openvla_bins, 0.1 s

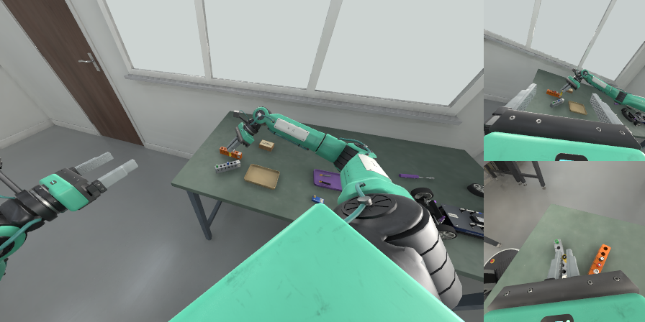R -56 -59 756, -69 62 37, -23 -68 70, 9. L -301 1 391, 49 -56 67, 86 16 -48, 110. Camera 1404, 0 -71 -70

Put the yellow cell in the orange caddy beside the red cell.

125 121 132 129 138 138 0 128 128 128 128 128 128 255
